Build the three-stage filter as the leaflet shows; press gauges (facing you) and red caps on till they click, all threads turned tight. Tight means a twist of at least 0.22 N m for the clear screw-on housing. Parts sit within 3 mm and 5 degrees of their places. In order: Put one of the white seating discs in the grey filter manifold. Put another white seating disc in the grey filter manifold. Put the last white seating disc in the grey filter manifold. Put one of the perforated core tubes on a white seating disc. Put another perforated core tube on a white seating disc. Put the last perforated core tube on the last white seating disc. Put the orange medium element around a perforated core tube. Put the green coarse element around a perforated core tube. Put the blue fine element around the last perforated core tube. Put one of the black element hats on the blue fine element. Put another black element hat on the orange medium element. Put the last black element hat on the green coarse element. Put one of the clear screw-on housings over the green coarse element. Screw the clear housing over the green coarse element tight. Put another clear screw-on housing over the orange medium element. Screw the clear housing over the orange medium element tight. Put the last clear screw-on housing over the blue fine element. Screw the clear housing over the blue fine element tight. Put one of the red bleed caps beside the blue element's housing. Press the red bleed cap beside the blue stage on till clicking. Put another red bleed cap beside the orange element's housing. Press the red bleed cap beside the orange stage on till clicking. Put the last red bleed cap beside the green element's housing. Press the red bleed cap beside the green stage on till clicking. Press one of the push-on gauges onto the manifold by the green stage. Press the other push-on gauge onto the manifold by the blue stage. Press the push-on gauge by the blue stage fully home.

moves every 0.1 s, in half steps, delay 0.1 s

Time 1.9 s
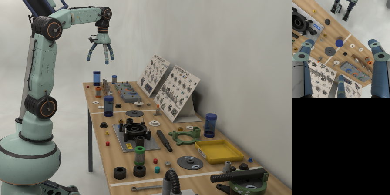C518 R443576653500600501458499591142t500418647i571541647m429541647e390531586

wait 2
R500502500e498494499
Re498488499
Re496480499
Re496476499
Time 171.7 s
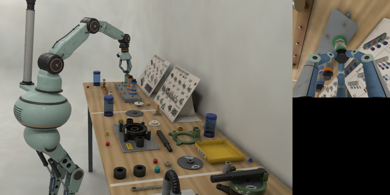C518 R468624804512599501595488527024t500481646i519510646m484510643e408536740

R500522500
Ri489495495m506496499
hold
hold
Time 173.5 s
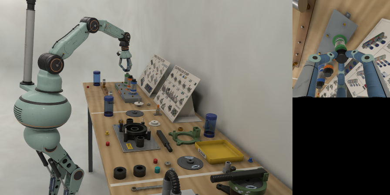C518 R468620804511599501596489527024t500481646i519510646m483510645e408536739

R503524500
R500522500t500507498i490495496
R500520500
R500522500
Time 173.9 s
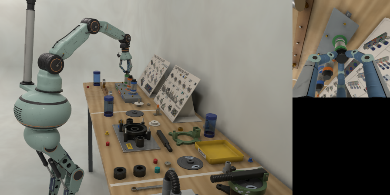C518 R469624804511599501596489527024t500481646i519510646m484510644e409537740

R500524500t500508497i489495496m506496499
hold
hold
R500522500499500502500
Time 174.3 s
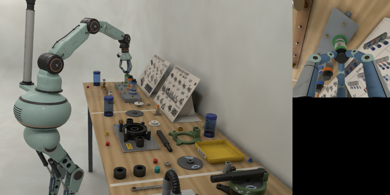C518 R469624804512599501595489527024t500480646i519509646m484509642e409537740

hold
hold
R500508500
R500494500
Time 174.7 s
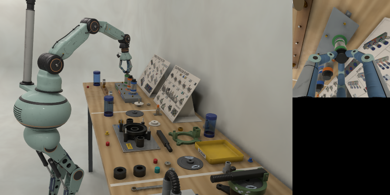C518 R469624804512599500595488528024t500480646i519509646m484509643e409537740

R502486501
R502482501m509495496
R500486500
hold
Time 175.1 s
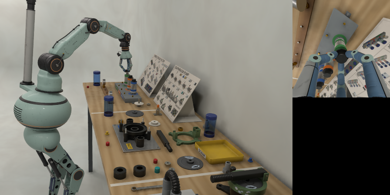C518 R469621804511599500596489527025t500481646i518510646m482510645e408536739

R500498500
hold
Rt500507497m511495495
hold
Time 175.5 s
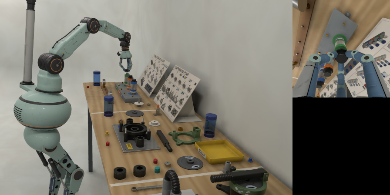C518 R469620804511599500596489528024t500481646i518510646m482510645e408536739

hold
R499510502
R498520503502500501500
R498524503
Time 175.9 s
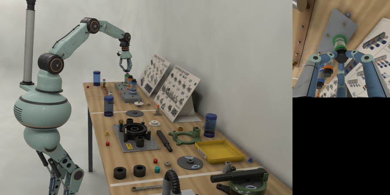C518 R468622804511599500596490528024t500481646i518510646m482510645e408536739

R500522500
R500522500
R502524501i490494495m510496496
Ri489494495m506496499
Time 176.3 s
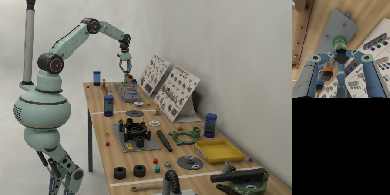C518 R468624804511599501596489527024t500481646i519510647m484509643e409537740

hold
R500522500
hold
hold
R502508501
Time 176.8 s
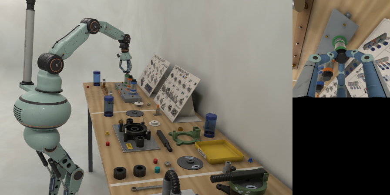C518 R468624804511599501596489527024t500481646i519510647m484509642e409537740

R502494501
R502486501
R500482500m509495497
R500486500
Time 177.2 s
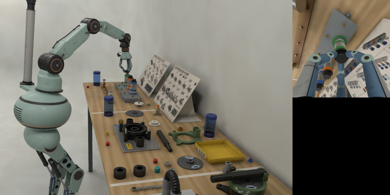C518 R468621805510599501596490527025t500481646i518510646m482510645e408536739

R500494500
hold
Ri491495496m510496495
R500500500
hold
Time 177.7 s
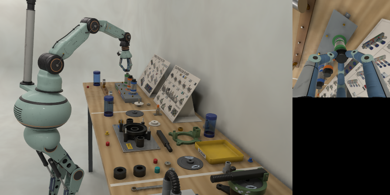C518 R468620805510599501596490527024t500481646i518510646m483510645e408536739

hold
R501500498500476503500
R502500497501450506500
R502500497501440506500
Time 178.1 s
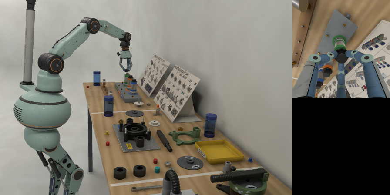C518 R469620805509600502591491539024t500481646i519510646m483510645e409536739

R502502497501442506500m510495495
R504502498500442507500
R504502498498442506500
R504500498498440506500
